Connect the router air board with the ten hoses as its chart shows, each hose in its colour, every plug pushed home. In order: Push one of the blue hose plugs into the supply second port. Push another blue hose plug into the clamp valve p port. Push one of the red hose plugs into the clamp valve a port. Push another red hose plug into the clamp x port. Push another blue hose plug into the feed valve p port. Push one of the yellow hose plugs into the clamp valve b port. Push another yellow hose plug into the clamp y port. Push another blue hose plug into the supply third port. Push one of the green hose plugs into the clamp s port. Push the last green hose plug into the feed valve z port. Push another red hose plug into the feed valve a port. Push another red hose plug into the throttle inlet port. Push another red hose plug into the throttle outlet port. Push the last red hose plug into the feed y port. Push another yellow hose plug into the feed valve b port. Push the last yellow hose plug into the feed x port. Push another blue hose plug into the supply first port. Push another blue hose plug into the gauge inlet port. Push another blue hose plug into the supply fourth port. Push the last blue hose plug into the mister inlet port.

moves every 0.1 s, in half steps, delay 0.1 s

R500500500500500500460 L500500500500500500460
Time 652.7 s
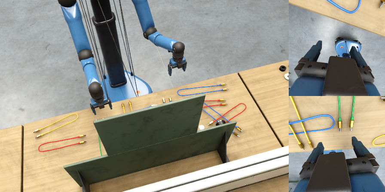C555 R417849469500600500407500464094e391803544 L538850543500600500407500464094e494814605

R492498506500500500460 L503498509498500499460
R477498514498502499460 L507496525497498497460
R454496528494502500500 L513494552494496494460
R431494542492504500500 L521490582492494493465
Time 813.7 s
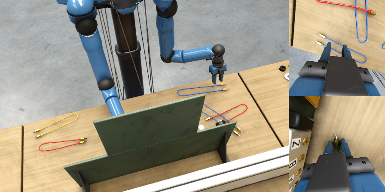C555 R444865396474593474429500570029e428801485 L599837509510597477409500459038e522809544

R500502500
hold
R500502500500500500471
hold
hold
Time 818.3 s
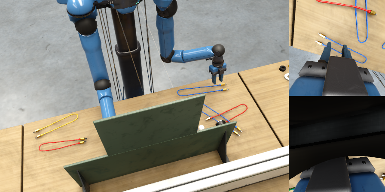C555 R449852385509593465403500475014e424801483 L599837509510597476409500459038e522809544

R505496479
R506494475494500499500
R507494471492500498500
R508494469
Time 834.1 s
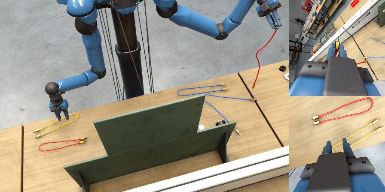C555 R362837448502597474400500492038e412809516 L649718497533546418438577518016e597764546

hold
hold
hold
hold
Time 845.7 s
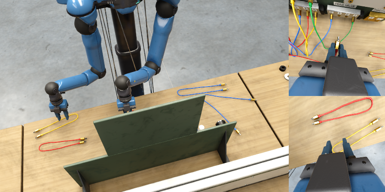C555 R361837448502597474400500492038e412809516 L463814427508590457402500481016e497799511

L504590445500492500500
L510592451
L513586458500500502500
L511554474
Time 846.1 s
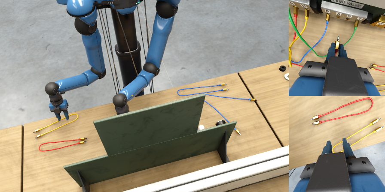C555 R362837448502597474400500492038e412809516 L462834415512591459403501474016e495796506

hold
hold
hold
hold
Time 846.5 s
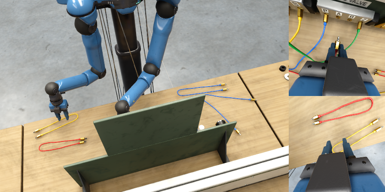C555 R362837448502597474400500492038e412809516 L463841411511591459403500475016e496796505

hold
L502500499
hold
hold
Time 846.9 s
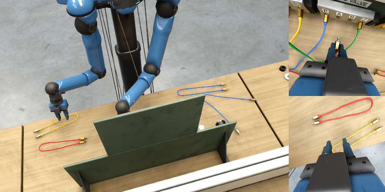C555 R362837448502597474400500492038e412809516 L464841411511591459403500475016e496796505

hold
L506528477
L512556454
L515550448
L512532454
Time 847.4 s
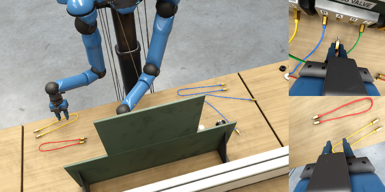C555 R362837448502597474400500492038e412809516 L465848406511591459403501474016e495794501

L508516467
L504506485
L501502494
hold
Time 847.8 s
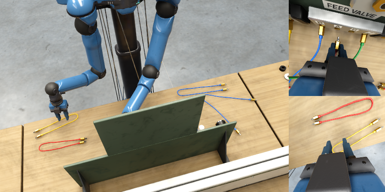C555 R362837448502597474400500492038e412809516 L467853399511591459403500475016e495789494

hold
hold
hold
hold
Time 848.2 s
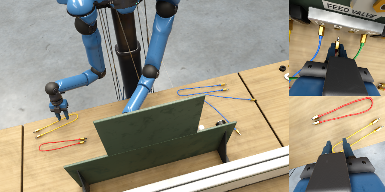C555 R362837448502597474400500492038e412809516 L467853399511591459403500475016e495789494

hold
hold
hold
L505500495
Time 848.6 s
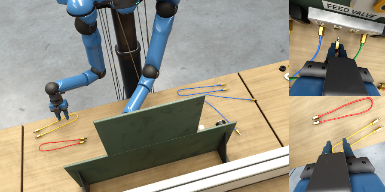C555 R362837448502597474400500492038e412809516 L467853399511591459403500475016e495789494

L513500489
L514500487
L512500486
L508498485
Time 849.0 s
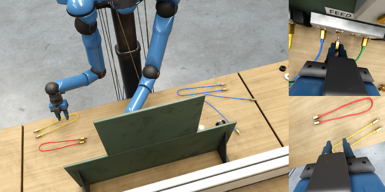C555 R362837448502597474400500492038e412809516 L469853396511591459403500475016e495788493

L504498485
L504498483498500500500
L505498481
L504498483
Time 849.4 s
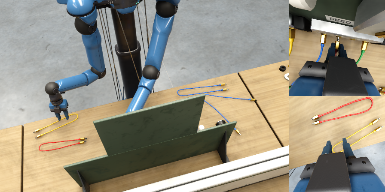C555 R361837448502597474400500492038e412809516 L470853393511591459403500475016e495786490

hold
hold
hold
L503496486496500499500
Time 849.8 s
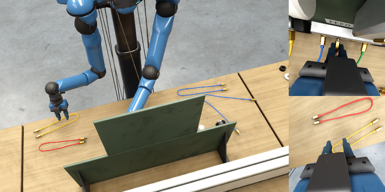C555 R361837448502597474400500492038e412809516 L471853393511591459403500475016e495785489

L505496481
L506494475494500500500
R501500496 L507494471
L508494469
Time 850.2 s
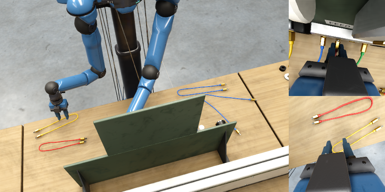C555 R361836449502597474400500492038e412809516 L471853392511590459403500475016e495784488

L506494475
hold
L506494477
L504496485496500499500
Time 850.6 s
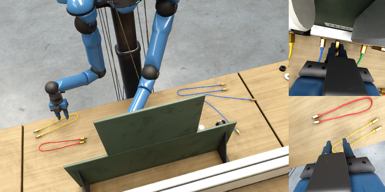C555 R361836449502597474400500492038e412809516 L471853391511591459403500475016e495783486

L502498492498500500500
L501498494
hold
hold
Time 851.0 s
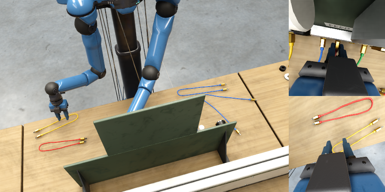C555 R362836448502597474400500492038e412809516 L471853391511591459403500475016e495784487

L500500500
L499500506500498500500
hold
hold
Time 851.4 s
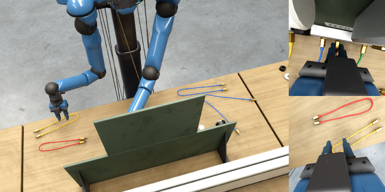C555 R362837447502597474400500492038e412809516 L471853391511591459403500474016e495784488

hold
L500500502
L500500498500500500511
L501500496
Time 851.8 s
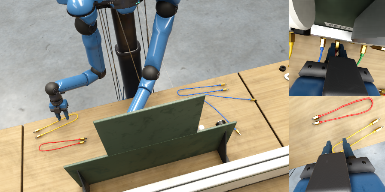C555 R362837448502597474400500492038e412809516 L471853391511591459403500474016e495784487

hold
hold
R502500499 L500498500
R516500502500496500500 L499492506
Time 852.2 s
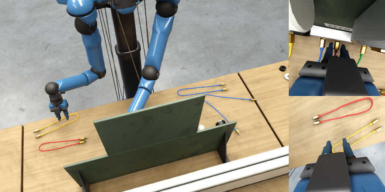C555 R362837448502597474400500492038e412809516 L471853390511590459403500474027e495783487

R534498503500494500500 L497482514
R560496493501488502500 L495462526
R585496483501482502500 L493442535
R603498483502480500500 L490424541
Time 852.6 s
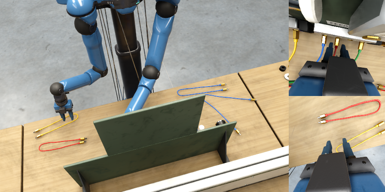C555 R371836446503597475401499485038e415809519 L470847394511590459403500474027e495787491

R612498490504480499500 L489410543
R615496494502480499500 L492402547
R613498502502478499500 L501406552502500500511
R614498515502478499500 L528432559502498500500
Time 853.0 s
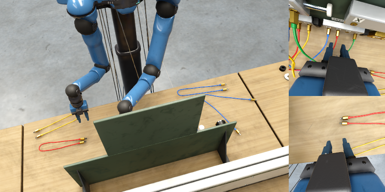C555 R396836444506597478405499470038e418808526 L468827404511590458403500475027e496792498

R618496524500478498500 L559464569504496501500
R623496536500478498500 L588492576
R627498545503480497500 L605508581504496501500
R626498549503480497500 L613516585506496501500
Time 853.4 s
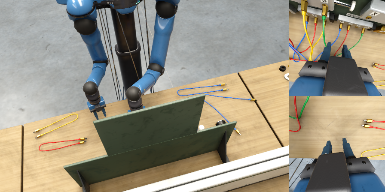C555 R422835451509598481411499455038e415807535 L482820420510591460404499473038e503799508

R618496547500478498500 L613516585506496501500
R615498534501478496500 L611516582504494499500
R615498519503478497500 L609518584504494499500
R616498515503478497500 L611518582506496500500
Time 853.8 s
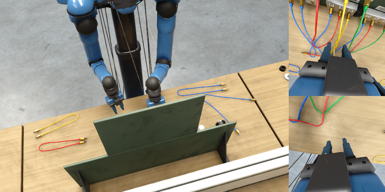C555 R448835459512598484419500442038e406807536 L507823438510592463405499470038e514807526

R618496514503478497500 L613516583506496501500
R618496514501478496500 L613516585504494501500
R618496516501478496500 L613516585504494499500
R618496516501476496500 L613516585504496499500
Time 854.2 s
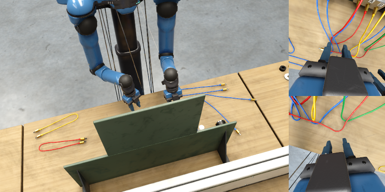C555 R473835462516598487430502429038e410809523 L531827457510594467406498467038e519809545

R616496513501470494500 L611516584504496501500
R618498514500456492500 L613516583506494501500
R618498516499442489500 L616516577506494500500
R620498516497432489500 L619518576
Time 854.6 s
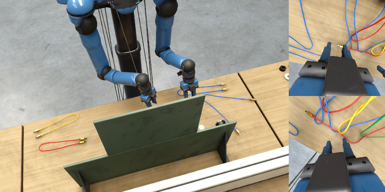C555 R499834466522597492452504412038e423808513 L555830475510595470407498464038e514808555

R618500516495428486500 L619518576504496499500
R606516515495434486500 L615516583506494500500
R590538513495446486500 L607516591506494500500
R568562509495464488500 L600516592504494499500
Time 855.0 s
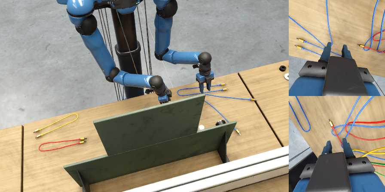C555 R523837470532595503501503400038e436805506 L580834492510596473408498462038e513808550

R548578506496478493500 L594514584504496499500
R530566504497488495500 L572510564504496499500
R516542500499494496500 L548506539504496499500
R509520498 L522502518
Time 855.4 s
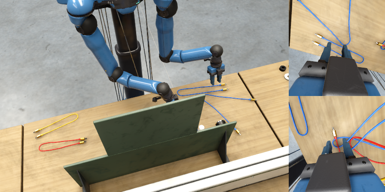C555 R532851471535594506516500401038e441804505 L598836508510596475409499459038e520809545

L507500506
hold
hold
R500500500
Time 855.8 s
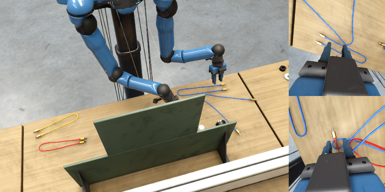C555 R533853471536593506517500401038e441804505 L599837509511597476409500458038e522809545

hold
R502502500500498500490
R505506503
R509510506500496500500
R516518510500494500500
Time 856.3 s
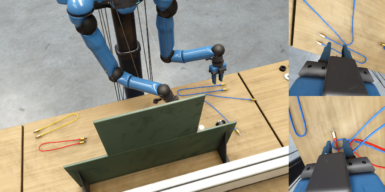C555 R534854471536593506517500402038e442804504 L599837509511597476409500458038e522809545

R522524512500492502500
R522526512500492502500
R518526511500494500500
R511528507500496500500
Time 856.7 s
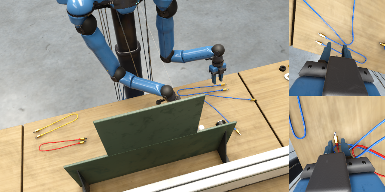C555 R538859474535594508523500403028e445802504 L599837509511597476409500458038e522809545

R503526503
R500520500
R498514500
R494506499
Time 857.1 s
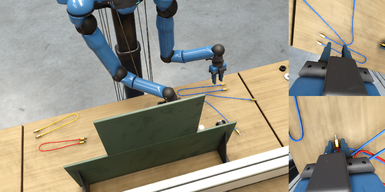C555 R539865475534594509524500403028e447801503 L599837509511597476409500458038e522809545

R490502498
R494502499
R498504500
hold
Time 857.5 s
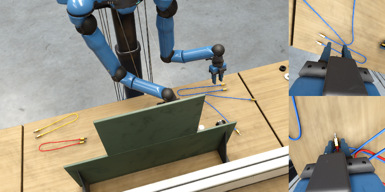C555 R538866474534594509524500403028e446802503 L599837509511597476409500458038e522809545

R500502500500500500472
hold
hold
hold
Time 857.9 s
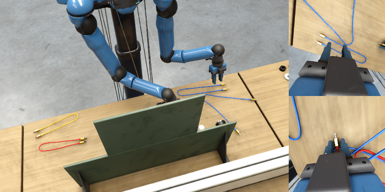C555 R538866474534593509524500403024e446802503 L599837509511597476409500458038e522809545

hold
hold
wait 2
R500490500
R498474500
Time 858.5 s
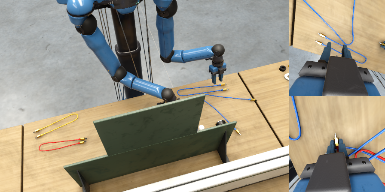C555 R538865474534594509524500403016e446802503 L599837509511597476409500458038e522809545

R494448499
R486424498500502498500
R474406495501506496500
R463396492501510494500
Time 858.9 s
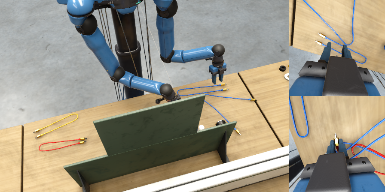C555 R536852474536593508523500403016e444803504 L599837509511597476409500458038e522809545

R451398491501512494500
R439404488501512494500
R425422477501516494500
R414440466501522494500
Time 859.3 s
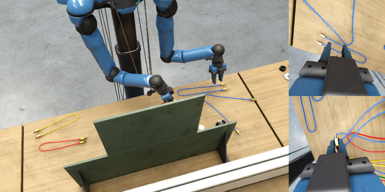C555 R524830471541591505514499401016e437805506 L599837509511597476409500458038e522809545

R404456455499526498500
R398466445498530500500
R398472441498530500500
R398474441496530499500
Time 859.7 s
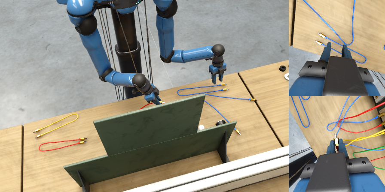C555 R503821461544590496494498400016e426808509 L599837509511597476409500458038e522809545

R398474441496532499500
R398474441497532497500
R396474440497530497500
R396476440497532497500
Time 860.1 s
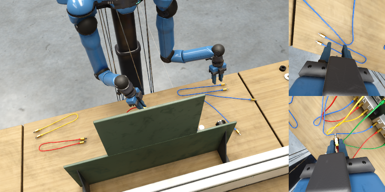C555 R480815448544588484471497404016e419808512 L599837509511597476409500458038e522809545

R396488440499534498500
R396502440502538499500
R396518440505542503500
R396530440507546506500
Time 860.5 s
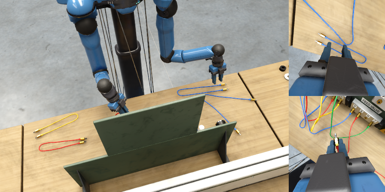C555 R458814435540588473447498415016e416809513 L599837509511597476409500458038e522809545

R396536440505548503500
R393538442503548503500
R395538442503548503500
R403542442501548502500
